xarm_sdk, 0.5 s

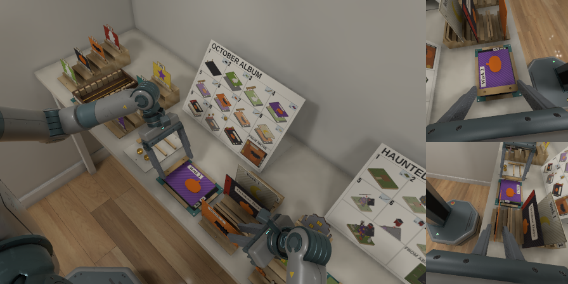R 490 -258 106, 0 62 -79, 100 0 0, 30. L 542 56 49, 0 -47 -88, -100 1 0, 109. Base. Camera 170 -423 922, 47 41 -78, 70 -71 5
right.set_servo_cartesian([490.0, -258.5, 106.5, -179.9, -38.2, 89.7])
right.set_gripper_position(202)
left.set_servo_cartesian([542.0, 55.9, 49.2, 180.0, -28.1, -90.3])
left.set_gripper_position(726)
base.move(0.0, 0.0, 0.0)

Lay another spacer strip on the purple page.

left.set_servo_cartesian([542.2, 55.8, 35.5, 180.1, -28.1, -90.3])
left.set_gripper_position(700)
base.move(0.1, -0.1, 0.0)
